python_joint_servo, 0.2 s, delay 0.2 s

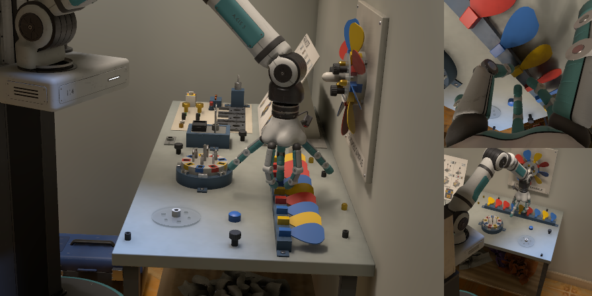R joints -4 49 84 0 47 70, 675 47 60, 0 0 -100, 41 -91 0, 34, tips 0 -25 147, 113 -36 129, 15 21 147, -15 21 147, -113 -36 129. Torso joints 633. Camera 1183 -1358 614, -40 86 -31, 90 43 3
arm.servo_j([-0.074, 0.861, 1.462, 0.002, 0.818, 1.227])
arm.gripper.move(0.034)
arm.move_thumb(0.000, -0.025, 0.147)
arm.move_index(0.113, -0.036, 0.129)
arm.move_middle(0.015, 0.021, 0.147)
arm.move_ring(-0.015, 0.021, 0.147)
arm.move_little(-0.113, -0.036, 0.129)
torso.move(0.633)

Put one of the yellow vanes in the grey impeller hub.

arm.servo_j([-0.076, 0.896, 1.457, 0.002, 0.788, 1.228])
arm.gripper.move(0.027)
arm.move_thumb(0.000, -0.020, 0.146)
arm.move_index(0.112, -0.036, 0.130)
arm.move_middle(0.012, 0.017, 0.146)
arm.move_ring(-0.012, 0.018, 0.146)
arm.move_little(-0.112, -0.036, 0.130)
